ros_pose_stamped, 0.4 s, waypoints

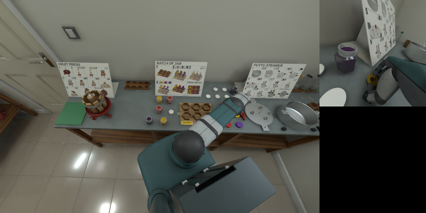R 280 -749 -3, 37 -9 -93, -21 -98 1, 15, tips 18 25 107, 17 67 108, 6 44 67. Base. Head -25 58. Camera 2 144 891, 48 -22 -85, -42 -91 0
pose: {position: {x: 0.2800, y: -0.7486, z: -0.0034}, orientation: {x: 0.976, y: -0.105, z: 0.191, w: 0.023}}
gripper: {position: 0.0154}
thumb: {thumb_x: 0.0180, thumb_y: 0.0248, thumb_z: 0.1066}
index: {index_x: 0.0175, index_y: 0.0670, index_z: 0.1075}
middle: {middle_x: 0.0065, middle_y: 0.0436, middle_z: 0.0671}
base: {forward: 0.0000, left: 0.0000, turn_left: 0.000}
head: {pan: -0.429, tilt: 1.013}

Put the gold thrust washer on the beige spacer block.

pose: {position: {x: 0.2919, y: -0.7272, z: 0.0237}, orientation: {x: 0.977, y: -0.091, z: 0.191, w: 0.021}}
gripper: {position: 0.0132}
thumb: {thumb_x: 0.0167, thumb_y: 0.0259, thumb_z: 0.1058}
index: {index_x: 0.0175, index_y: 0.0639, index_z: 0.1065}
middle: {middle_x: 0.0065, middle_y: 0.0446, middle_z: 0.0650}
head: {pan: -0.430, tilt: 1.013}
